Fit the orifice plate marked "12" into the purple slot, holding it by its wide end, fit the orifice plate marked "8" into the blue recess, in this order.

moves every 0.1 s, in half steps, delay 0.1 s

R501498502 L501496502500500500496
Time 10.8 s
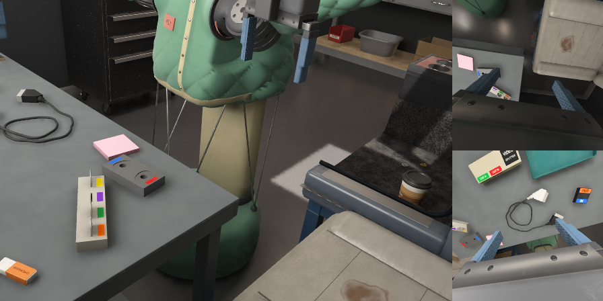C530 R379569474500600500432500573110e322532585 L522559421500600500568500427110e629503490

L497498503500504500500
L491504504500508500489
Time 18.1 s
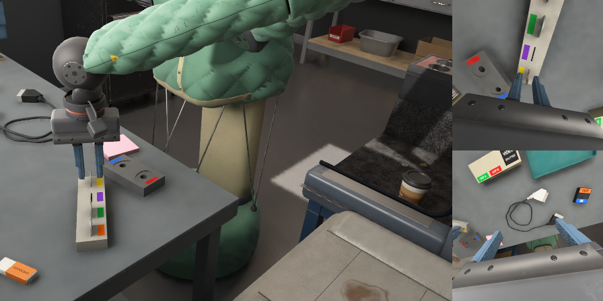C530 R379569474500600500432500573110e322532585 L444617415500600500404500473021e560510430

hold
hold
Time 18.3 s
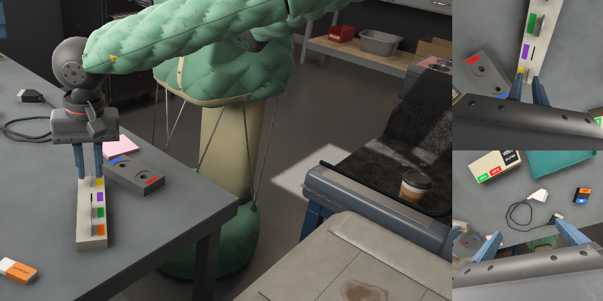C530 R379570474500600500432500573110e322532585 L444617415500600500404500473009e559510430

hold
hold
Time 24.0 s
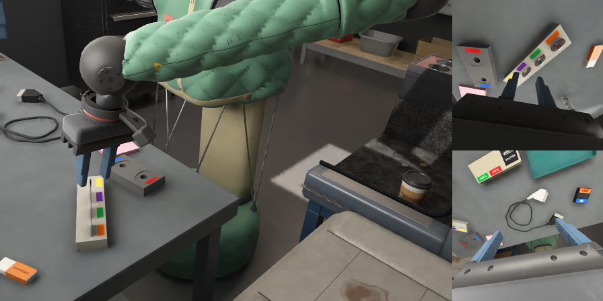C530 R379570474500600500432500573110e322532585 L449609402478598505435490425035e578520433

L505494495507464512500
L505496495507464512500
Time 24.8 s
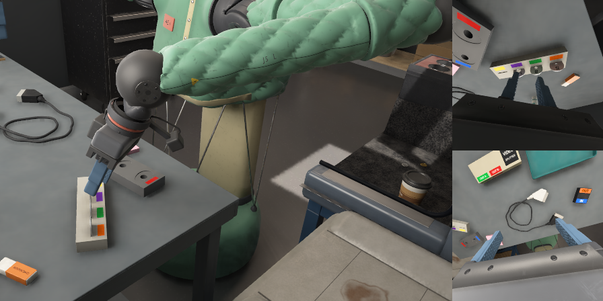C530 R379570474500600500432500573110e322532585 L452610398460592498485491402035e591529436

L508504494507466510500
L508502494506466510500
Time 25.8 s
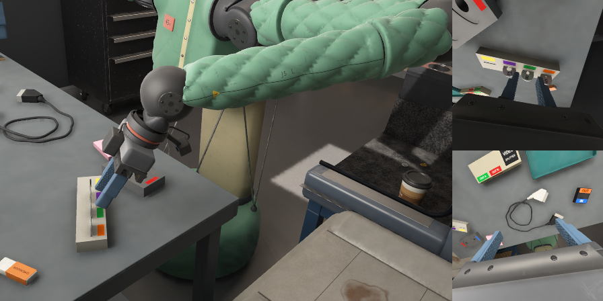C530 R379570474500600500432500573110e322532585 L454613395450586486527500404035e599537439

hold
L501490504500506500493
L498482506500512500486
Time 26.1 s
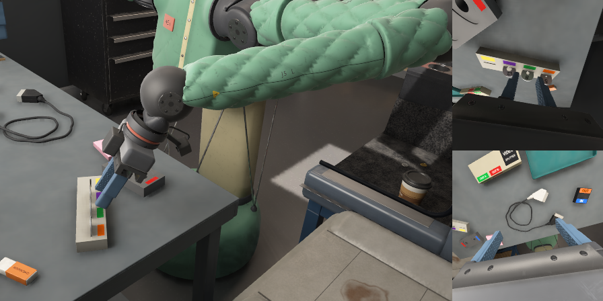C530 R379570474500600500432500573110e322532585 L454613395450586486526500403035e599537439

L496478507499518498500
L493476509499524498500
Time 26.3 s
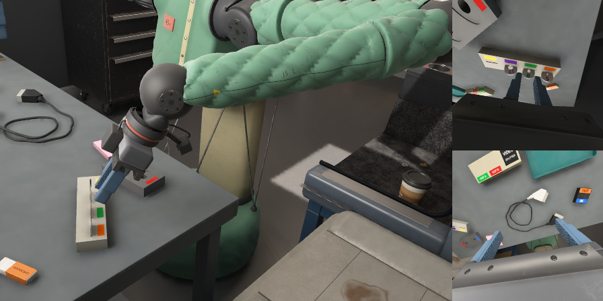C530 R379570474500600500432500573110e322532585 L454611395450586489521500402021e600538439

L493480510499530498500
L495488509499534496500
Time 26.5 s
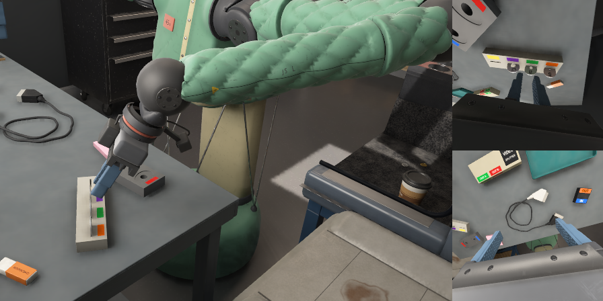C530 R379570474500600500432500573110e322532585 L453609396450586493511499401021e599537438

L495492509497538495500
L495494511497538497500
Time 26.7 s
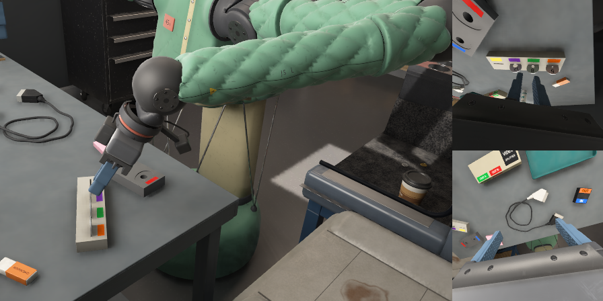C530 R379570474500600500432500573110e322532585 L452608396451587499498498400021e597537438

L495496509497538497500
L495496509497538495500
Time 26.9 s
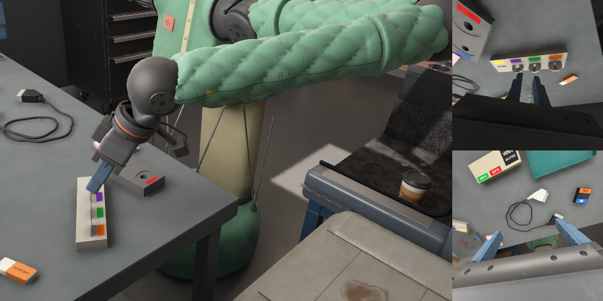C530 R379570474500600500432500573110e322532585 L451608397452588505484497401021e596536437

L495496509497538495500
L495496511499538496500
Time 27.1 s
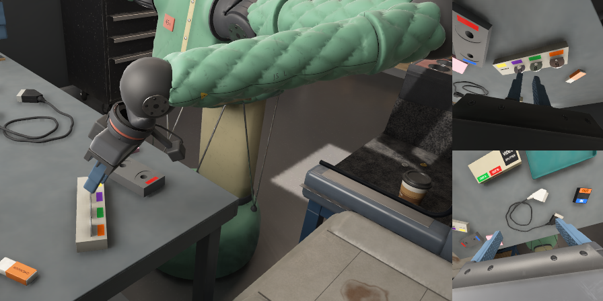C530 R379570474500600500432500573110e322532586 L451608398455589511470496405021e593535435

L497496510499538498500
L498496508497536497500
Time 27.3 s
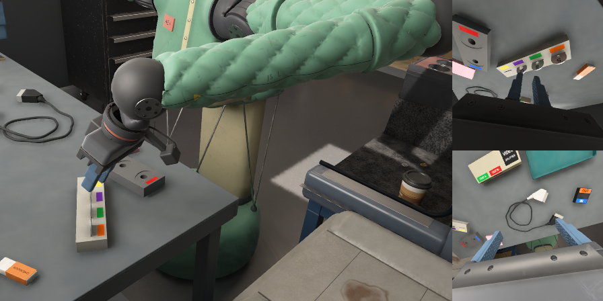C530 R379570474500600500432500573110e322532585 L450608398459589517456497410021e590534434

L498498508497536495500
L497496510497538495500
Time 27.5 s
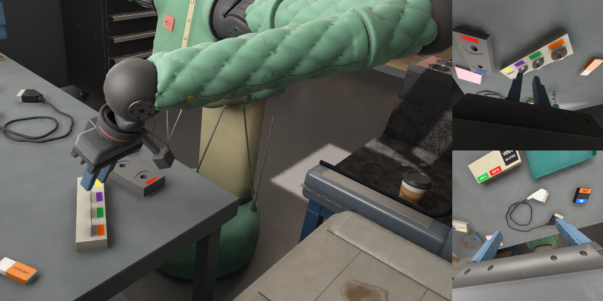C530 R379570474500600500432500573110e322532585 L450608399462590521444496417021e588533433

L497496510497538495500
L498498508499536498500
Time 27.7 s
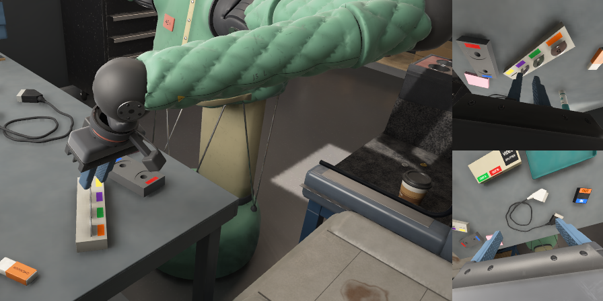C530 R379570474500600500432500573110e322532586 L450608400467591526433497426021e584531431

L498496508499538498500
L498496506497538495500
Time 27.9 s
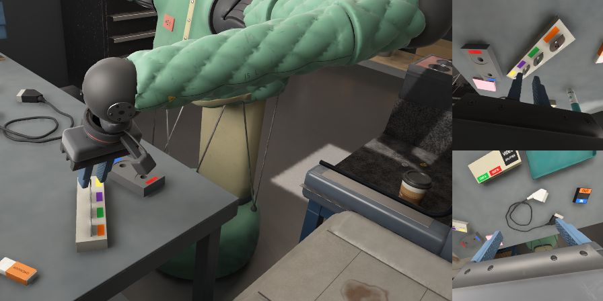C530 R379570474500600500432500573110e322532585 L449609400472591530423497436021e581530430

L496498507497536495500
L496500507497536495500
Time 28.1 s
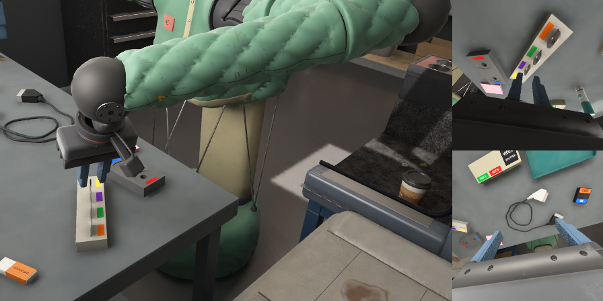C530 R379570474500600500432500573110e322532585 L449609401478592532415498448021e577528429

L498506506497532497500
L496508505499526498500
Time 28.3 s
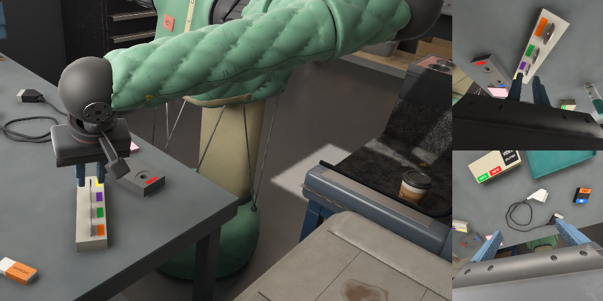C530 R379570474500600500432500573110e322532585 L448609401484593534409499459021e573527428

L498510506499520498500
L496506505499514498500
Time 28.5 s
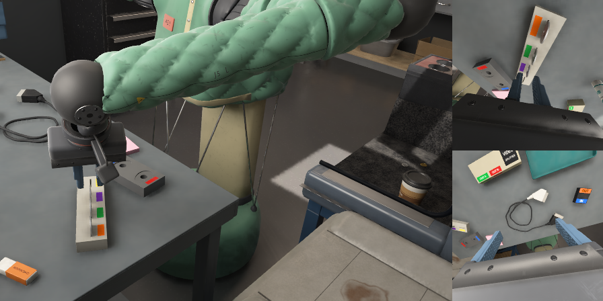C530 R379570474500600500432500573110e322532585 L448611401488593535405500468021e570526427

hold
L501496502500502500500
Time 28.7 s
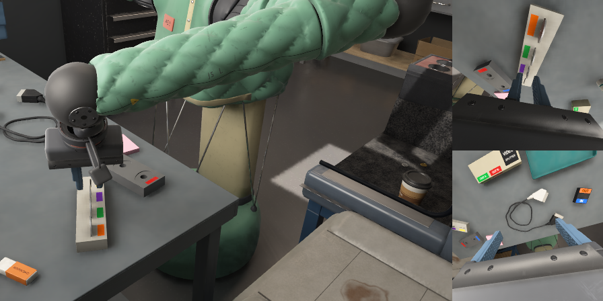C530 R379570474500600500432500573110e322532585 L448612402490593535404500472021e568526426

hold
L501496502
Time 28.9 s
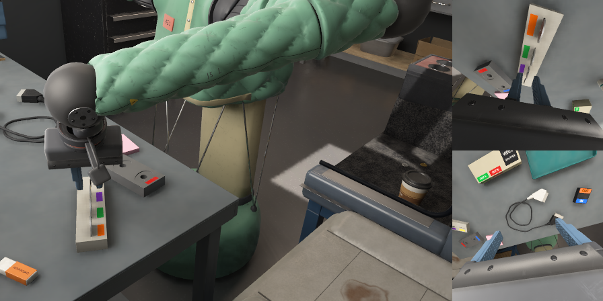C530 R379570474500600500432500573110e322532585 L448612402490593535404500472021e568525426

hold
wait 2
L498508506
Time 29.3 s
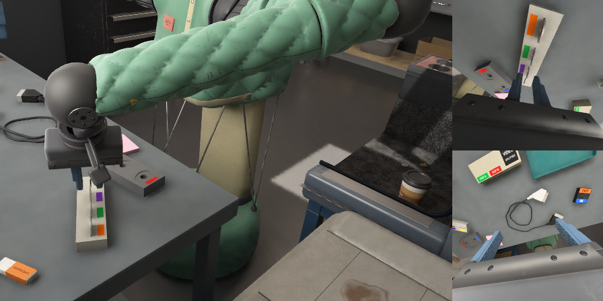C530 R379570474500600500432500573110e322532586 L448612402490593535404500472021e568526426

L497520510
L497524512
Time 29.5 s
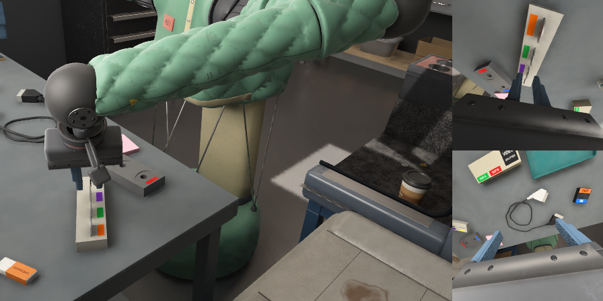C530 R379570474500600500432500573110e322532586 L447612402490593535404500472021e567526426

L497518510
L500508508
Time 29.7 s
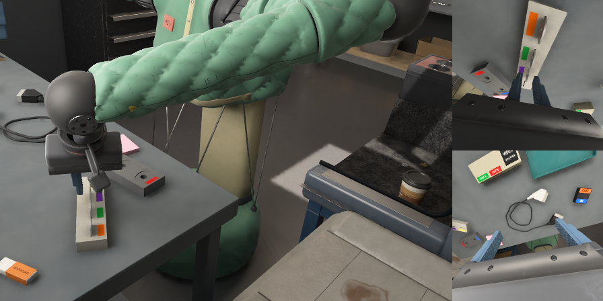C530 R379570474500600500432500573110e322532585 L447616403490593535404500472021e567526426

L501500504
hold
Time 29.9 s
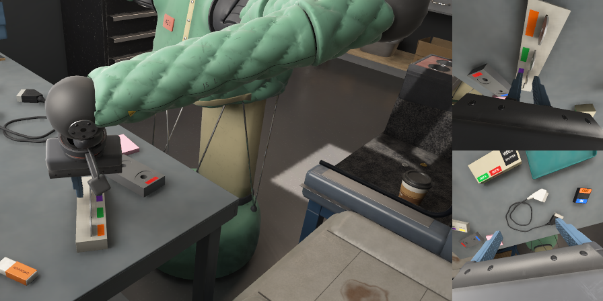C530 R379570474500600500432500573110e322532585 L447617403490593535404500472021e566527425

L501496502500500500478
hold
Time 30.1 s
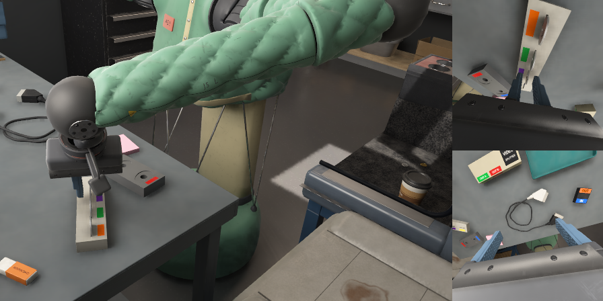C530 R379569474500600500432500573110e322532585 L447617403490593535404500472021e566527425

hold
hold
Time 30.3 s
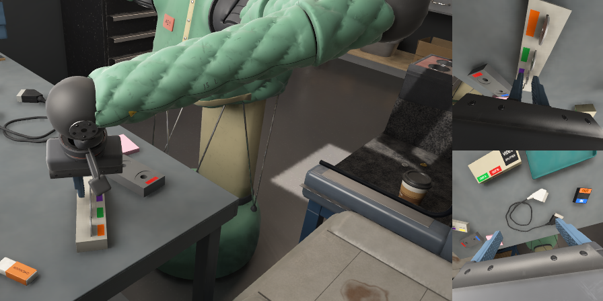C530 R379570474500600500432500573110e322532585 L447617403490593535404500472007e567527425

hold
hold
hold
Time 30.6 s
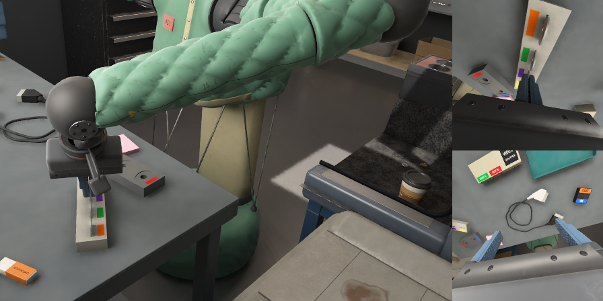C530 R379570474500600500432500573110e322532585 L447617403490593535404500472001e566527425

hold
L499494502498500499500
L499492502494500498500
L499490504488500497500
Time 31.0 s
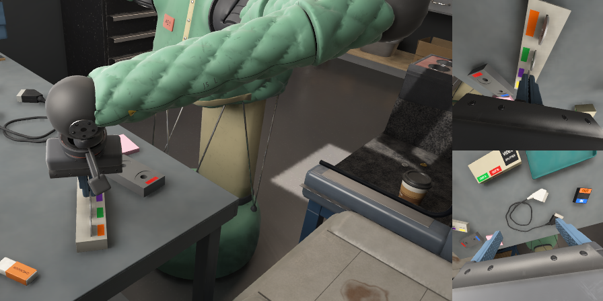C530 R379570474500600500432500573110e322532585 L447617403490593534404500472001e566527425

L501490504480500497500
L501492504474500495500
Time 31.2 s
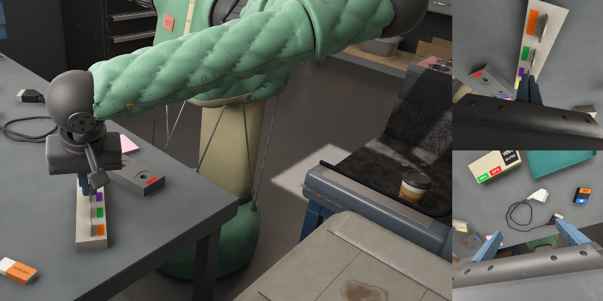C530 R379570474500600500432500573110e322532585 L447616403492595530404500472001e566525426

L501494504475500493500
L499496502475500493500
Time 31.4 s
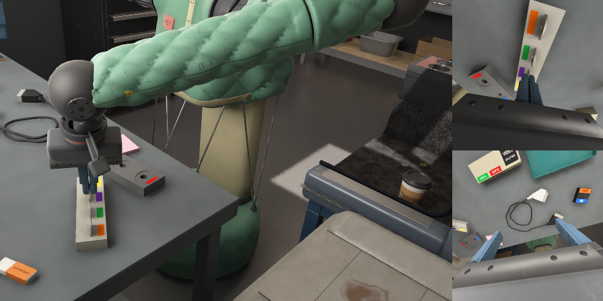C530 R379569474500600500432500573110e322532586 L447616404494598520404499472001e566523427

L501498502475500493500
L501498502481500495500
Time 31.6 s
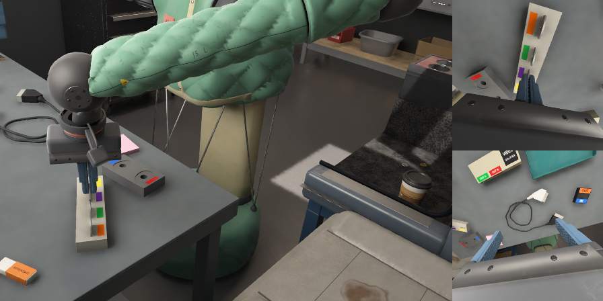C530 R379570474500600500432500573110e322532585 L447616404496599511404500472001e565519428

L499500502
L501502502
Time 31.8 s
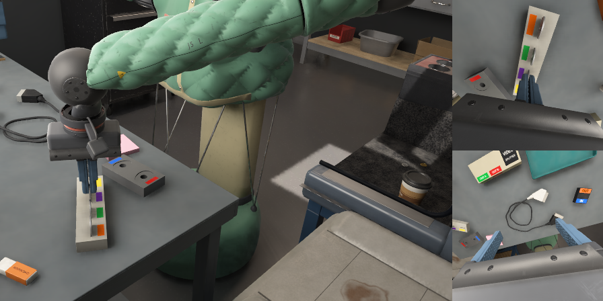C530 R379570474500600500432500573110e322532585 L447616404498600505404500472001e564516429

L501500502
L501498502498500499500
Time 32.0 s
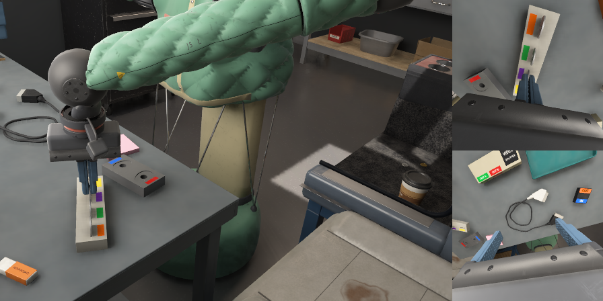C530 R379570474500600500432500573110e322532585 L447617404498600506404500472001e564516428

hold
hold
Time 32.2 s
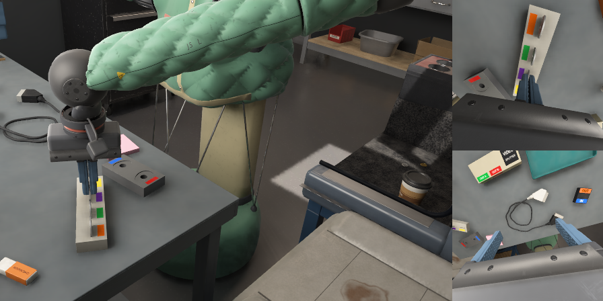C530 R379570474500600500432500573110e322532585 L447617404498600505404500472001e563516429

L499496502500500500512
hold
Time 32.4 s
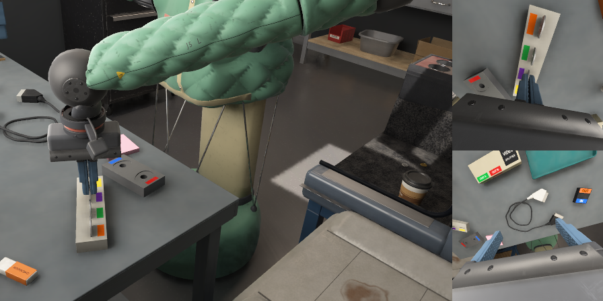C530 R379570474500600500432500573110e322532585 L447617404498600505404500472001e563516429

hold
hold
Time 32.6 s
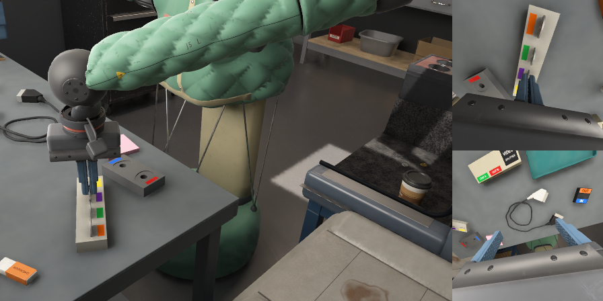C530 R379570474500600500432500573110e322532585 L447617404498600505404500472012e563516428

hold
hold
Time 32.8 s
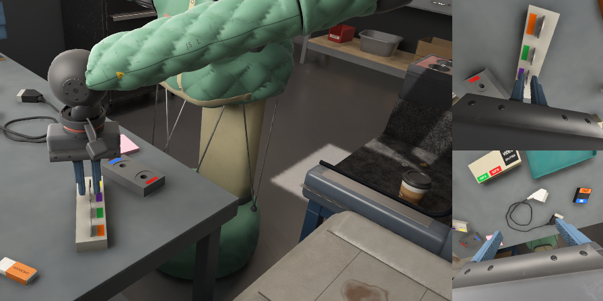C530 R379570474500600500432500573110e322532585 L447617404498600505404500472013e563516428

L501488502
L501472502
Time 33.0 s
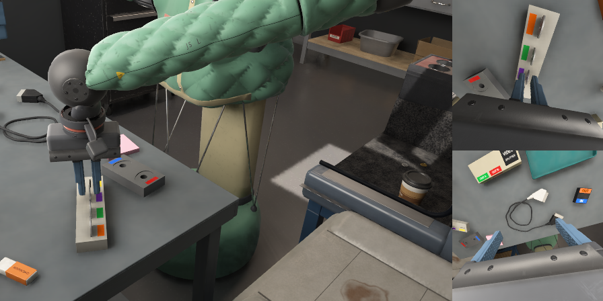C530 R379570474500600500432500573110e322532585 L447617404498600505404500472013e563516428

L501464502502496501505
L501466502503488505500
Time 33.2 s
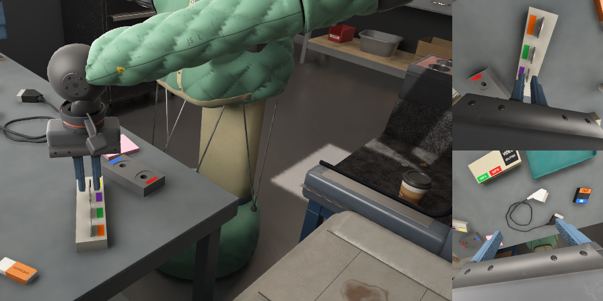C530 R379570474500600500432500573110e322532585 L447614404498600505404500472013e564516429

L504476501504478507510
L504488499504470507500
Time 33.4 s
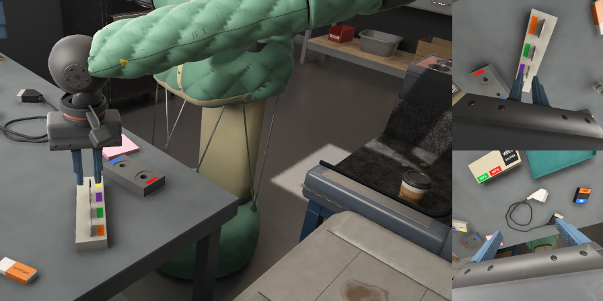C530 R379570474500600500432500573110e322532585 L447611404496600506406498467023e566515430

L505492497506466510504
L505494497505464512500
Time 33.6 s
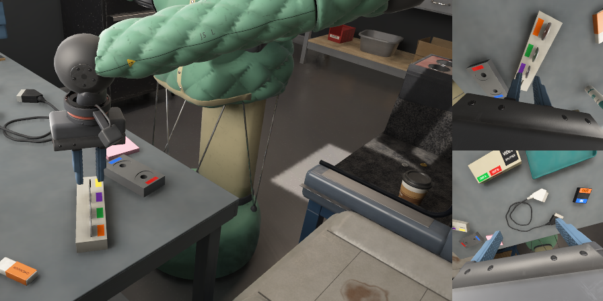C530 R379569474500600500432500573110e322532585 L447610403492599507411496455027e568516430

L505494497505464512505
L505494497506464510500
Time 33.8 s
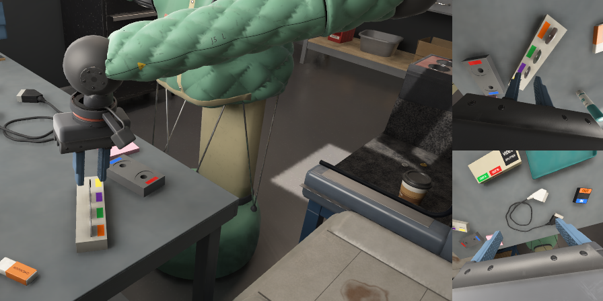C530 R379570474500600500432500573110e322532585 L448610402486599508418493444032e572518431

L505494497507464510503
L505494497507466510500
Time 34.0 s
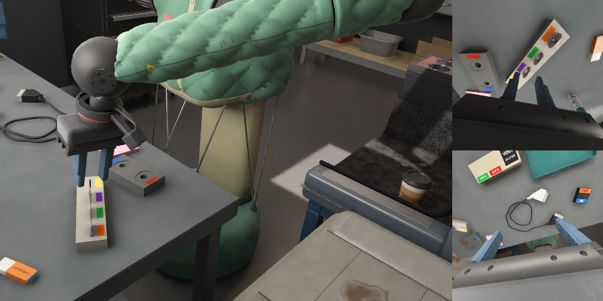C530 R379569474500600500432500573110e322532585 L448610402482598508426492433035e575520431

L505492497505464512500
L505492495505464512500
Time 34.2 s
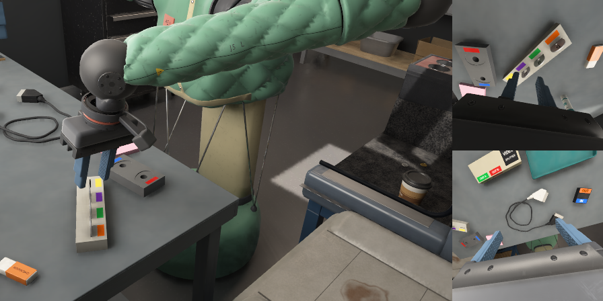C530 R379570474500600500432500573110e322532585 L449609401477597508436491424035e578522432

L505494495507464512500
L505496495506464510500
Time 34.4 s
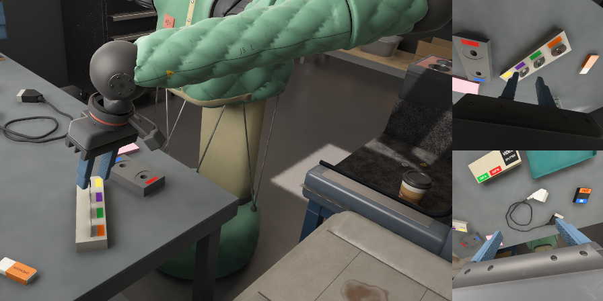C530 R379570474500600500432500573110e322532585 L449609400471596506447490416035e582524433

L505498495506464510500
L505500495505466512500
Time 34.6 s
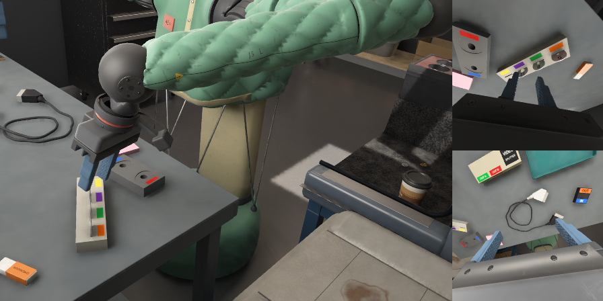C530 R379569474500600500432500573110e322532585 L450609400467594504460490409035e585526434

L508504494505466512500e513510504
L508504494507464510500e512508503
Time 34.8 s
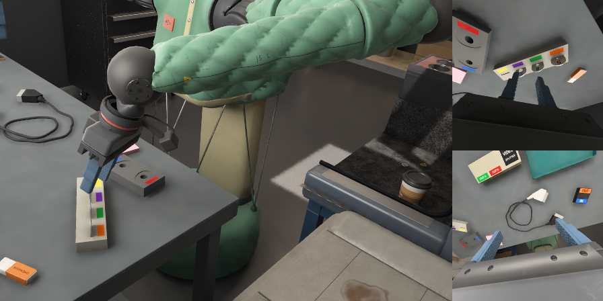C530 R379570474500600500432500573110e322532585 L450610399463593502472490405035e588528435

L508502494507464510500
L508504494505464512500
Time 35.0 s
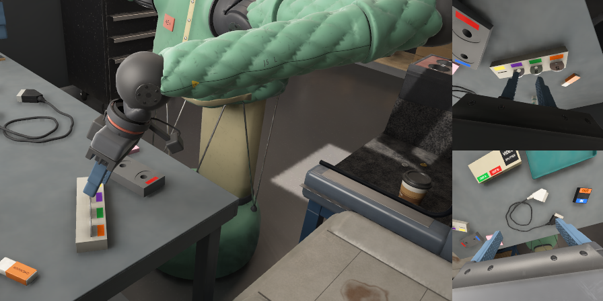C530 R379570474500600500432500573110e322532585 L451610398459591499485493401035e591530436

L508506494505464512500
L508504494506466510500
